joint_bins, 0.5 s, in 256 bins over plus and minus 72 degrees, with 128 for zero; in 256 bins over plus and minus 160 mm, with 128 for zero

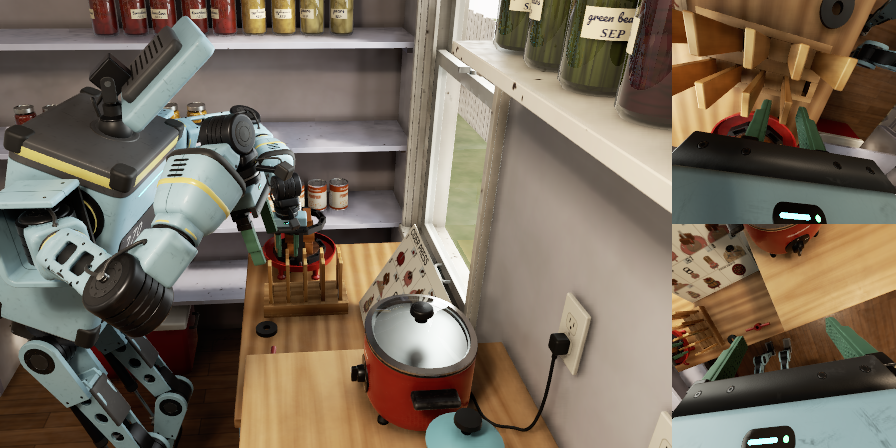R joints 115 47 -58 115 -86 115 -113, 443 -234 490, 26 0 -97, 0 -100 0, 110. L joints 103 62 -104 120 -103 74 -19, 396 291 164, -1 0 -100, -98 -17 1, 35. Torso joints 456. Base. Camera 638 -1146 1004, -6 89 -46, 100 8 1

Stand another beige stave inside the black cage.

128 128 128 128 128 128 128 255 128 128 128 128 128 127 128 82 128 128 128 128
